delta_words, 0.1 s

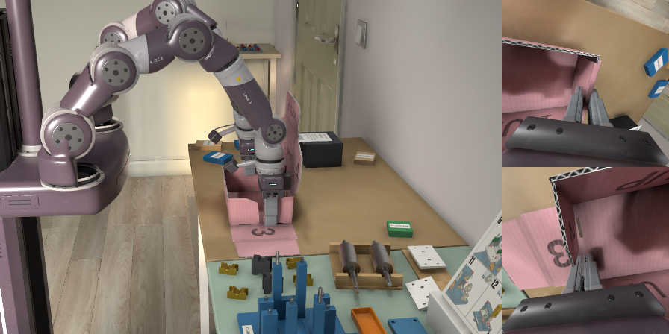R 50 631 1362, 2 100 0, -9 0 100, 6. L 0 578 1566, 2 92 39, -11 -39 91, 15. Base. Camera 646, 0 34 94, 100 -1 0

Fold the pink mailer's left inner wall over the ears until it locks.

R left 2 down 11 near 2 tipnear 1 tipleft 1 close 3 L down 6 away 5 tipaway 2 close 8
